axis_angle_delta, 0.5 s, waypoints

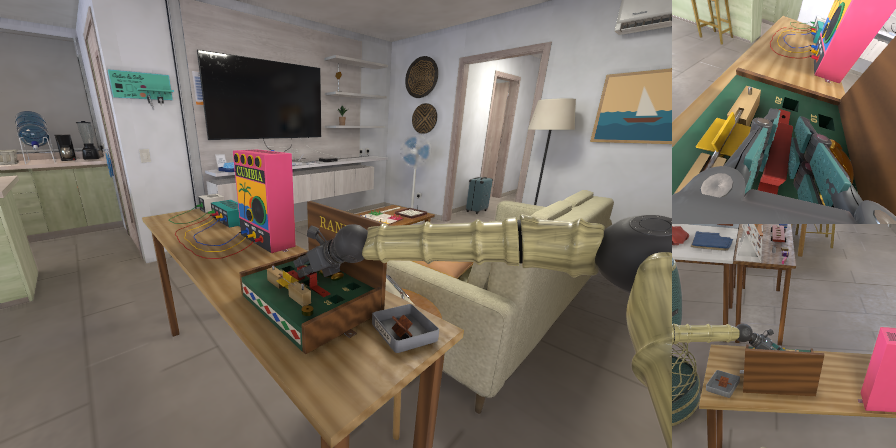R 940 -68 54, 72 43 -55, 51 -86 0, 23. Base. Camera 143 -17 433, 94 -16 -30, -17 -99 0

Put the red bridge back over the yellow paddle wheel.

position: -0.3 0.7 5.5; rotation: -0.01 1.00 -0.02 0.5; gripper: 1.6
base: 0.1 0.0 0.0
